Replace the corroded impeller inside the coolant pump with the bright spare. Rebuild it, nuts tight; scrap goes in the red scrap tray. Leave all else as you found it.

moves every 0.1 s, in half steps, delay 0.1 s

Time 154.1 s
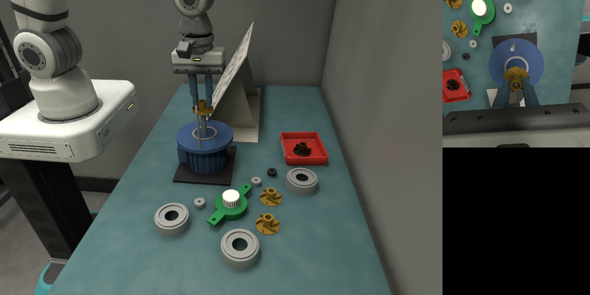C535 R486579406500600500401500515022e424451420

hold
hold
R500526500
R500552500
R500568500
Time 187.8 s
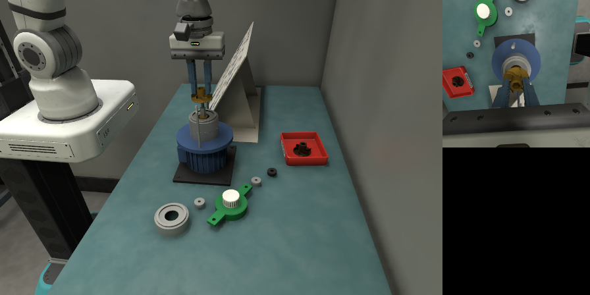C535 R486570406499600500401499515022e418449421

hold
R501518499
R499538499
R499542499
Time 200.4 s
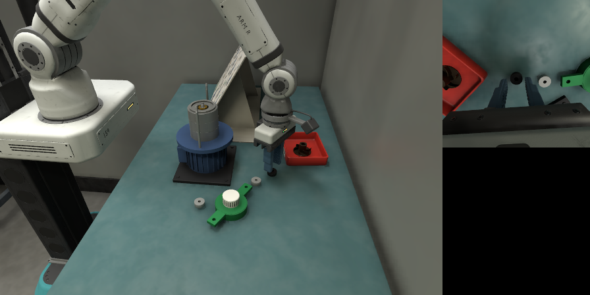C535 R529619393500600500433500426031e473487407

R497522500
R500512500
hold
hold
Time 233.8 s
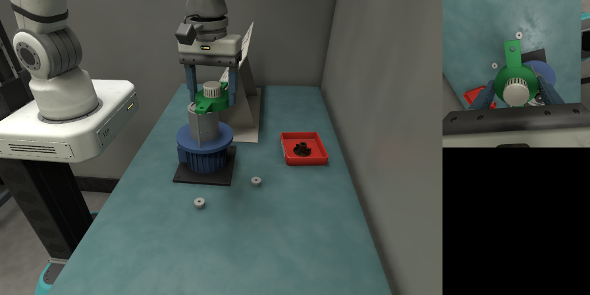C535 R491565391500600499404500527073e421450416

R465510595500482500500
R472526572501482501500
R484534545503484500500
R494526519
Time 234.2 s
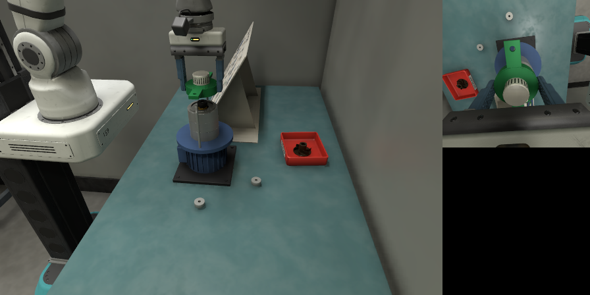C535 R486569406500600500401500515073e418449421

R497512506500496500500
R499500501
R500500500500500500500
hold
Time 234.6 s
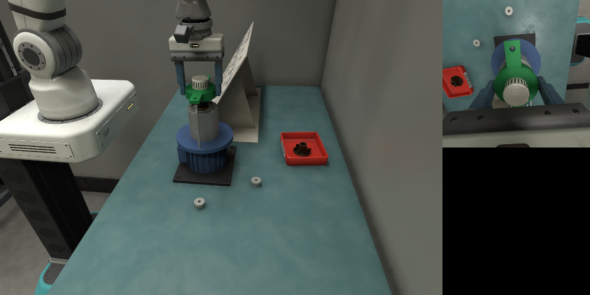C535 R485571406500600500401500514073e418449421

R501512499
R501522499
R500520500
hold
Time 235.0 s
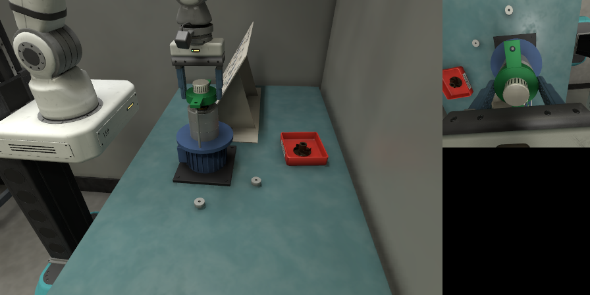C535 R486574406500600500401500514073e421450420

hold
R500498500
R500502500
R500516500
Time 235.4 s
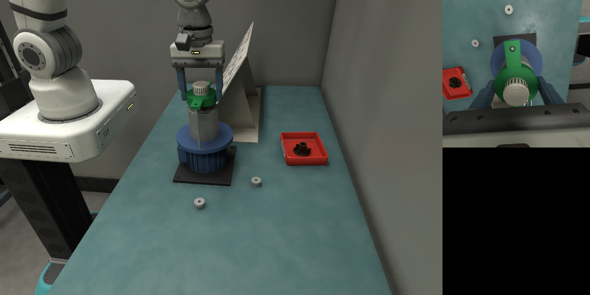C535 R486574406500600500401500514073e421450420

R500528500
R500522500
R500508500
hold
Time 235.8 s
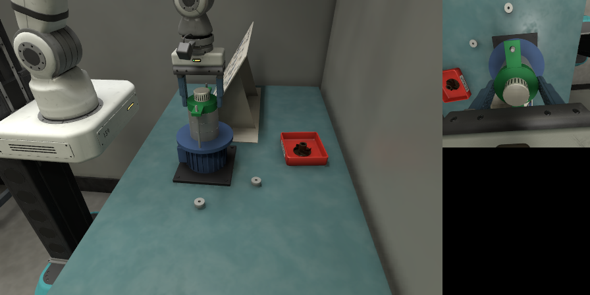C535 R485578406500600500401500514073e424451420

hold
R500502500500500500512
hold
hold
hold
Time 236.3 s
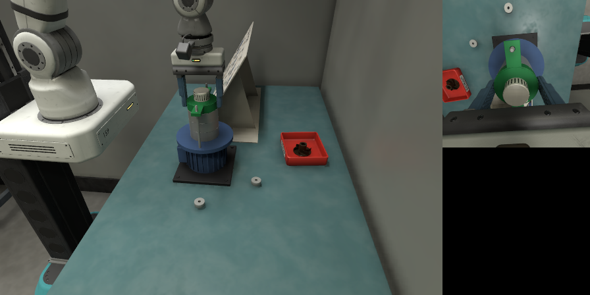C535 R485579406500600500401500514082e424451419

R500494500
R500466500
R501436499500498500500
R508420494500486500500
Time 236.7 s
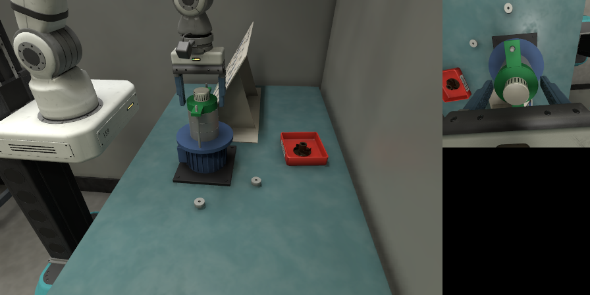C535 R486574406500600500401500514085e419449420

R521426486500474500460
R543460471500468500460
R560500460500468500460
R570540453500468500500
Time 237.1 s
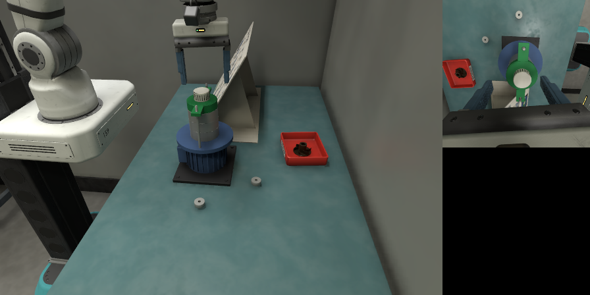C535 R491563402500600500400500496080e420450419

R573564453500468500460
R567578456500468500465
R562586459499468499500
R556594462499466499500
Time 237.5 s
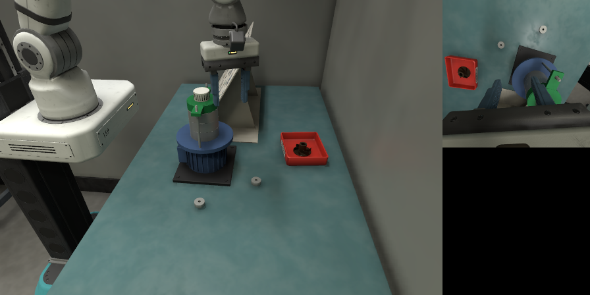C535 R505576393499600501404500473044e440458412

R552598466499466499500
R544604473499466499500
R534604477499468499500
R521596486499468499500
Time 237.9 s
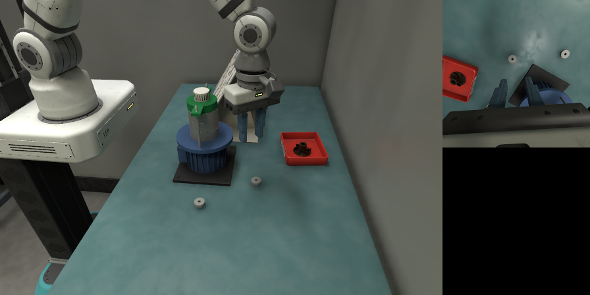C535 R515596386499600500413499451032e457471405

R512578492500470497500
R504546498500480497500
hold
R497500500500498500500
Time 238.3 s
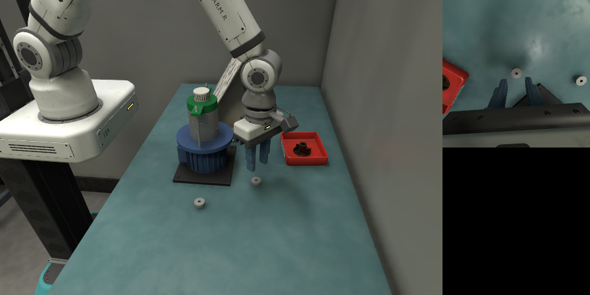C535 R517610385500600500422500437032e463477403

hold
R500500500
R500506500
R500530500
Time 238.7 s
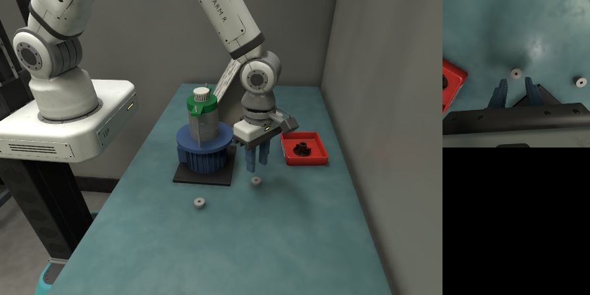C535 R517610385500600500423500437032e464477403

R500554500
R500558500
R499546501
R499530501
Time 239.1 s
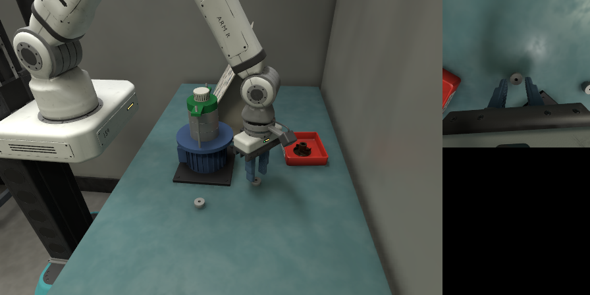C535 R517619385500600500423500437032e469484401

R500520500
R500510500
hold
hold
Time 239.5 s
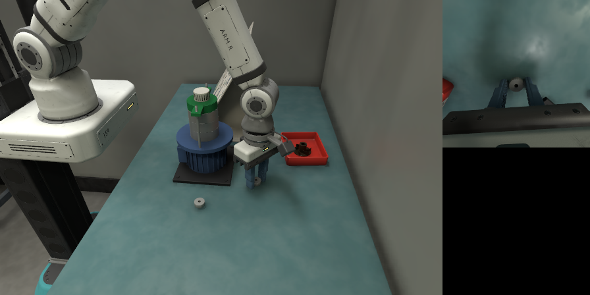C535 R517623385500600500423500437032e470485401

R500498500500500500469
hold
hold
hold
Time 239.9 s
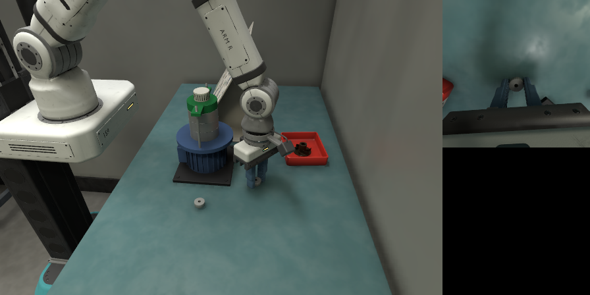C535 R517623385500600500423500437024e470485401

hold
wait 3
R499472501500496500500
R497440503500490500500
R493412507500486500500
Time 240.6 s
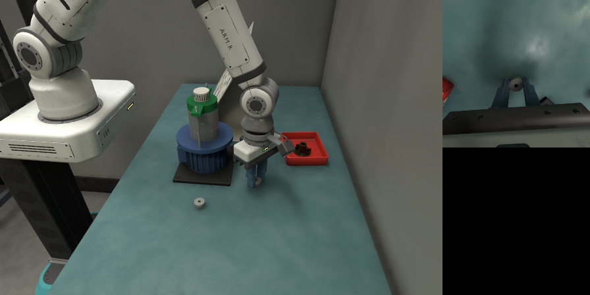C535 R517619385500600500424500435023e467481402

R489402512500482500500
R485398519500480500500
R477398528500480500500
R470402535500480500500
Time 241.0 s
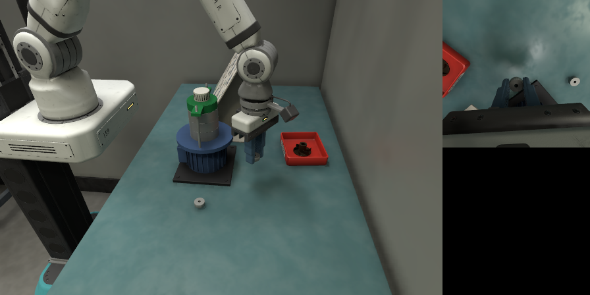C535 R515600388501600500433500426023e455468407

R465408541500480503500
R460414547500480503500
R457418553501482501500
R452424559500482500500
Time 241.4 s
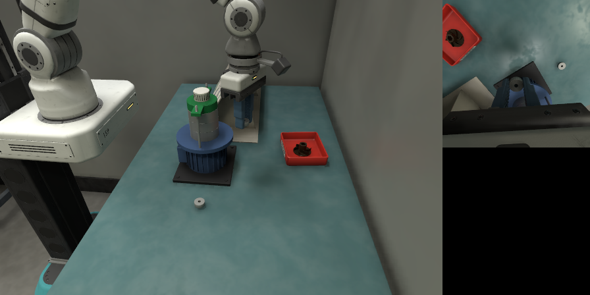C535 R508581397500600500444500417023e439457415

R449430562500480500500
R446438568501480501500
R445446569501480501500
R444462568501480501500
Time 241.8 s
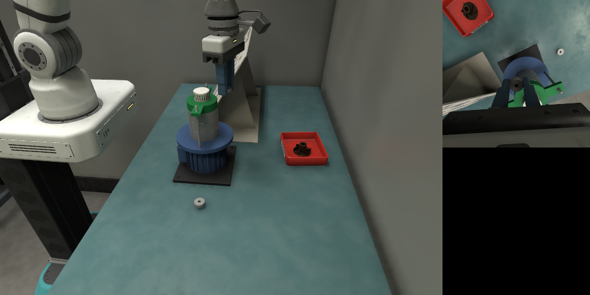C535 R497567410500600500456500410023e423450422

R449484562500480500500
R465512544501482501500
R483530525501484501500
R493528510
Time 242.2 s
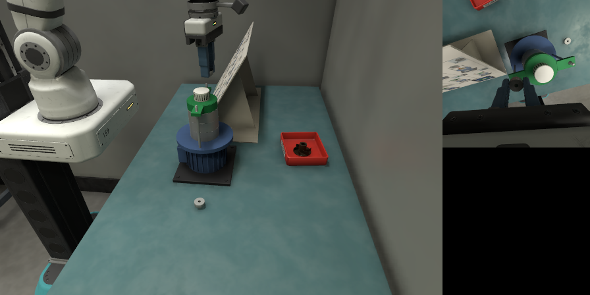C535 R488566421500600500469500405023e417449425

R497512503500496500500
hold
hold
R501502499
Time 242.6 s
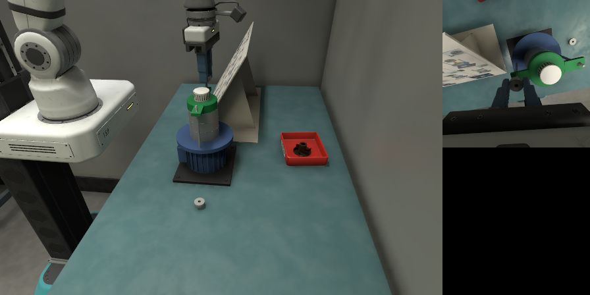C535 R488568422500600500472500404023e417449425

R501504499
R501506499
R500508500
R500514500
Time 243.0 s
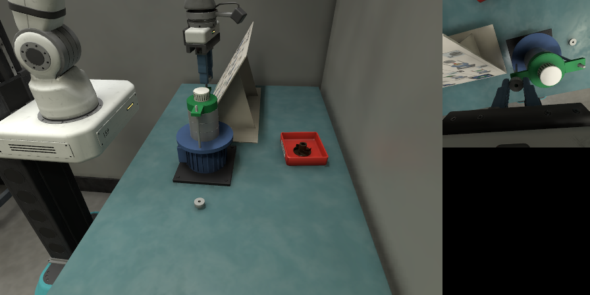C535 R488569422500600500471500404023e418449425

R500522500
R500518500
hold
hold
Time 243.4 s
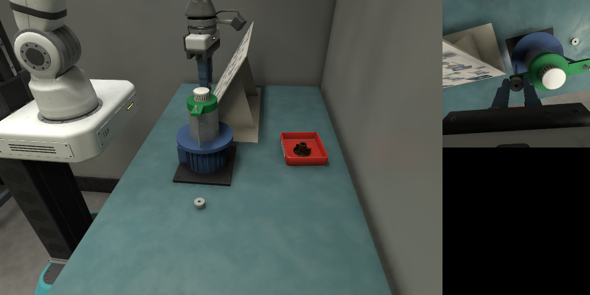C535 R488572422499600500471500404023e421450425

R503500500501546499500
R503500500501592499500
R503500500499616499500
R503500500499618499500
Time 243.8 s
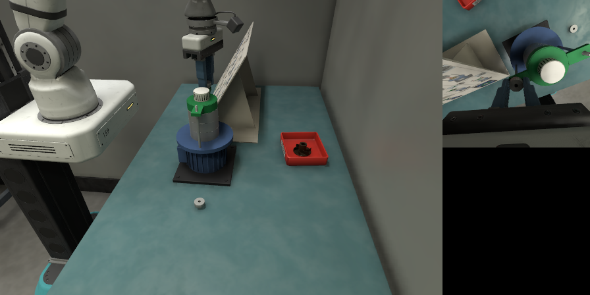C535 R488572422500600500436500423023e421450425

R501500499501620499500
R501500499501620499500
R501500499500618500500
R501500499500618500500
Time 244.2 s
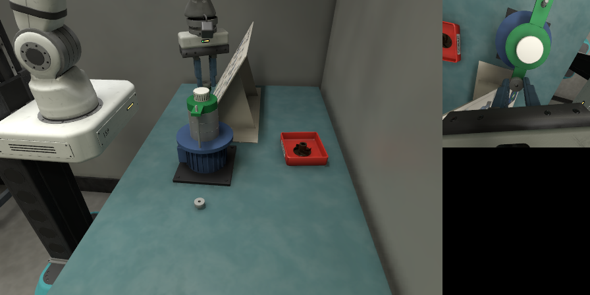C535 R488573422500600500400500496023e421450425

R501500499499618499500
R501500499500618500500
R501500499500618500500
R501500499500618500500
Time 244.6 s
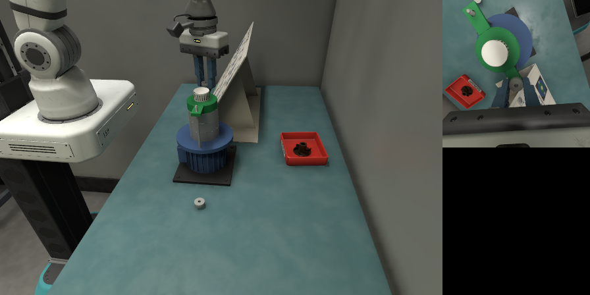C535 R488573422500600500429500571023e421450425

R501500499500618500500
R501500499500618500500
R501500499500618500500
R501500499500618500500
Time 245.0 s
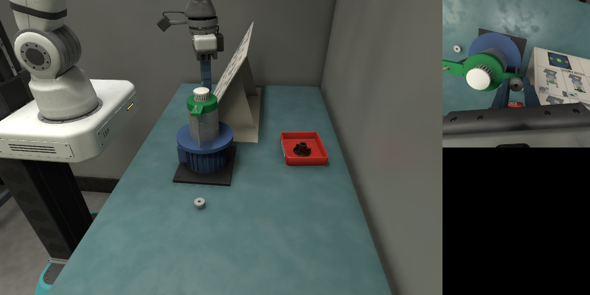C535 R488573422500600500505500600023e421450425

R501500499500616500500
R501500499500616500500
R501500499500618500500
R501500499500618500500
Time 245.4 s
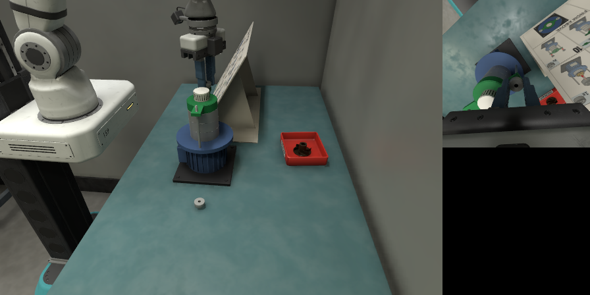C535 R488573422500600500577500564023e421450425

R501500499500618500500
R503500500500618500500
R503500500500616500500
R503500500500616500500
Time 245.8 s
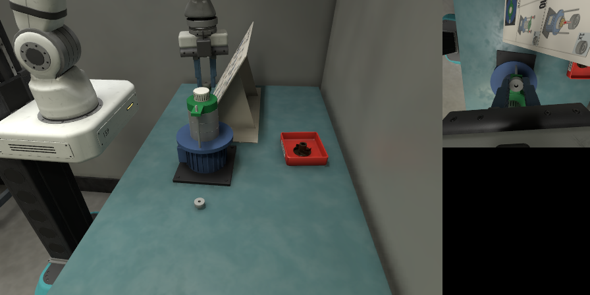C535 R488573422500600500599500486023e421450425

R503500500500618500500
R503500500500618500500
R503500500500616500500
R503500500500610500500
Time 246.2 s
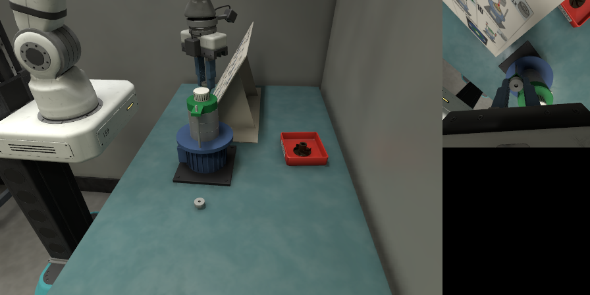C535 R488573422500600500556500417023e421450425

R503500500500572500500
hold
hold
hold
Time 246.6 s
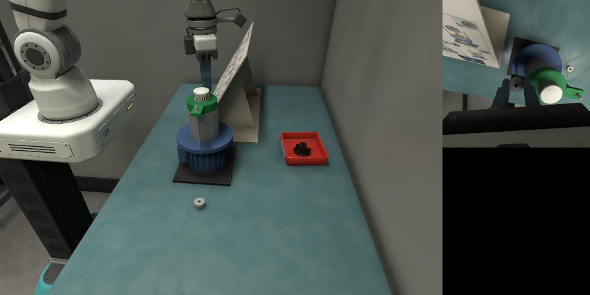C535 R488573422500600500518500402023e421450425

R503500500500500500510
R503500500500500500508
hold
hold
R499500499500474500500
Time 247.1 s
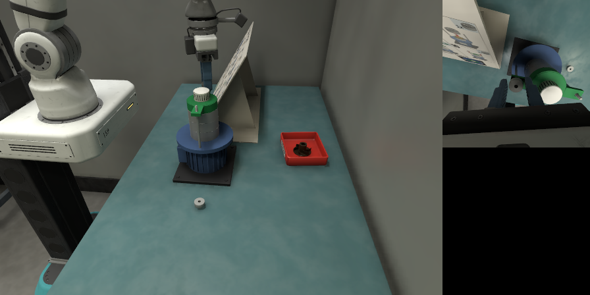C535 R488573422500600500517500402031e421450425

R499500499500430500500
R500500500500396500500
R499500501500384500500
R499498501500382500500
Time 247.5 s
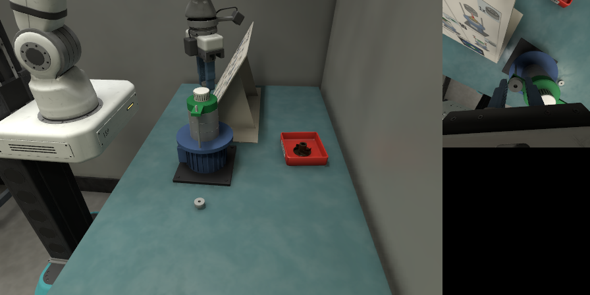C535 R488573421500600500564500423031e421450425

R500498500500382500500
R500500500500382500500
R500500500500384500500
R500500500500384500500
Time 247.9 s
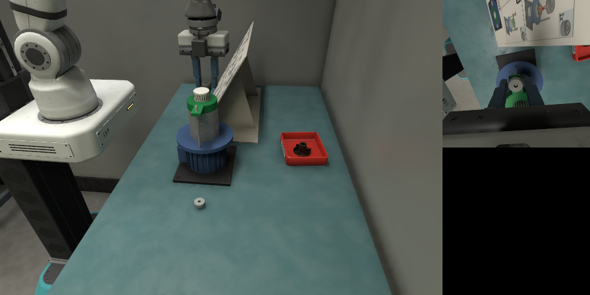C535 R488573422500600500600500496031e421450425

R500498500500382500500
R500500500500382500500
R500500500500382500500
R500500500500382500500
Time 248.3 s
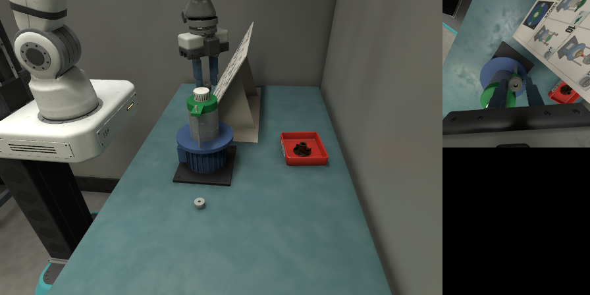C535 R488573422500600500570500571031e421450425

R500498500500382500500
R500498500499384499500
R500500500499384499500
R499500499499382501500
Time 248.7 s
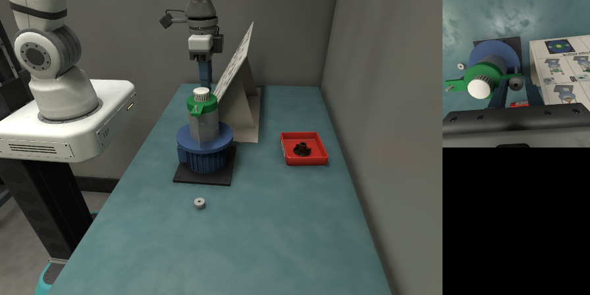C535 R488573422501600500495500600031e420449425

R500500500499382501500
R500500500500382500500
R500500500500382500500
R499498499500382500500
